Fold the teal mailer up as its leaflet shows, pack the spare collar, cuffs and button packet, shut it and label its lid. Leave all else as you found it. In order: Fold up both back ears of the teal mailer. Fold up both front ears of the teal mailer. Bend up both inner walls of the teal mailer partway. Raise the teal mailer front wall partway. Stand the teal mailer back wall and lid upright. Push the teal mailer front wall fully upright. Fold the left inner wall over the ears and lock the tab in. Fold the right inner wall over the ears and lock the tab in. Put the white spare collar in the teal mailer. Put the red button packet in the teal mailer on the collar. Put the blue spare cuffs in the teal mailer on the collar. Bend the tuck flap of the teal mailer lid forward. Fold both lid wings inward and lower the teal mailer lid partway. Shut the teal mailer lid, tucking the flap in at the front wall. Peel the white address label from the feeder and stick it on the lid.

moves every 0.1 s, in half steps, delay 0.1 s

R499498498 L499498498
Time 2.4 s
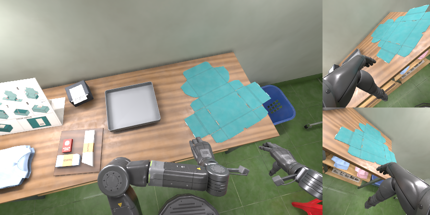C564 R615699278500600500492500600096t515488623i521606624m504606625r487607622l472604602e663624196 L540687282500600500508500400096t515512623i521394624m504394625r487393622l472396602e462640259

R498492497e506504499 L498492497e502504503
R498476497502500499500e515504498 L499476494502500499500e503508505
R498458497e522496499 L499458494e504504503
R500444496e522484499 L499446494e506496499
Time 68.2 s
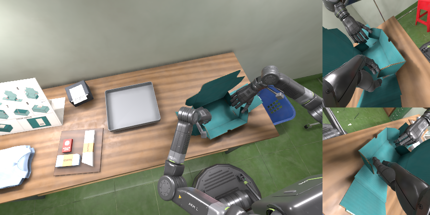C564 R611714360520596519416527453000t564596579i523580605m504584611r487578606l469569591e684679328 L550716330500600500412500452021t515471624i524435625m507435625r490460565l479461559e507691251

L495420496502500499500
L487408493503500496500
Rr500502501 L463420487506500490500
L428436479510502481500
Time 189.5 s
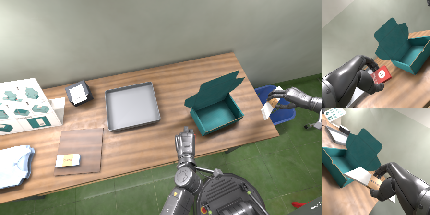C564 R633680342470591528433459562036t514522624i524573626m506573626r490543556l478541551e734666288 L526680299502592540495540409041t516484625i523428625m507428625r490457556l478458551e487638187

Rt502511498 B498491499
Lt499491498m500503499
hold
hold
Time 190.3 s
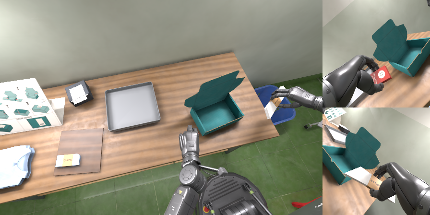C564 R633681343471592528434460564036t515522624i524573626m506573626r490543556l478541551e734668290 L528680299502592540495540409041t515484624i523428625m507428625r490457556l478458551e489637188

R374520479495524496500
R373518482495526496500
R376516480495526496500
R380516478496526497500
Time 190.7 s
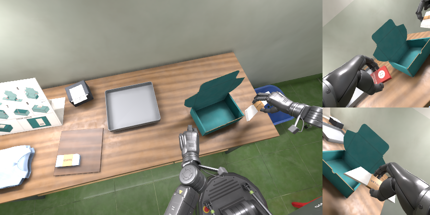C564 R611684339477593529444463574036t515522624i524573626m506573626r490543556l478541551e711683301 L528680300502592540495540409041t515484624i523428625m507428625r490457556l478458551e490637188

R380518478495526496500e338526530
R384520481495524496500e346512516
R387524488493522495500e358504504
R396536499488520495500e375500495
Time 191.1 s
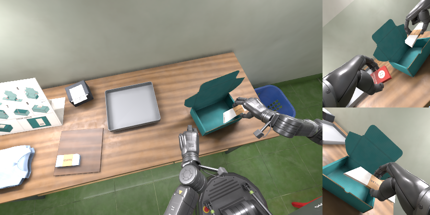C564 R585689335486595528458469585036t515522624i524573626m506573626r490543556l478541551e671690307 L528680299502592540495540409041t515484624i523428625m507428625r490457556l478458551e490637188

R423552523482514492500
R455562542479506491500
R484544537483502494500
Lt501491499
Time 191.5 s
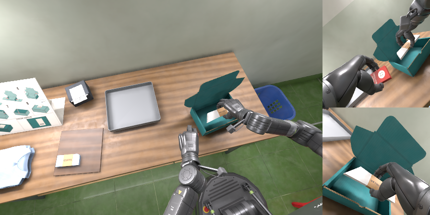C564 R573700340494598517463482591036t515522624i524573626m506573626r490543556l478541551e659689306 L528680300502592540495540409041t515484624i523428625m507428625r490457556l478458551e490637188

hold
hold
hold
hold
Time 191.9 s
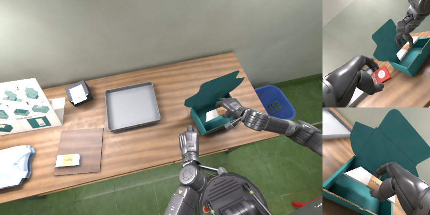C564 R574700340494599516463483591036t515522624i524573626m506573626r490543556l478541551e659689306 L528680299502592540495540409041t515484624i523428625m507428625r490457556l478458551e490637188

hold
R504500503
R505498504
hold
hold
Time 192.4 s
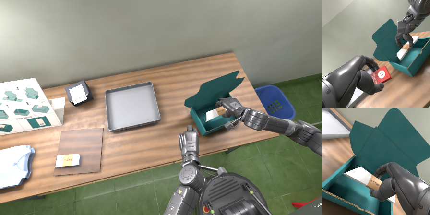C564 R574700341493599516463483591036t515522624i524573626m506573626r490543556l478541551e659689306 L528680300502592540495540409041t515484624i523428625m507428625r490457556l478458551e490637188

Rt502511498
hold
R502512499497500499500
R499540503491500496500
R498566505485500494500
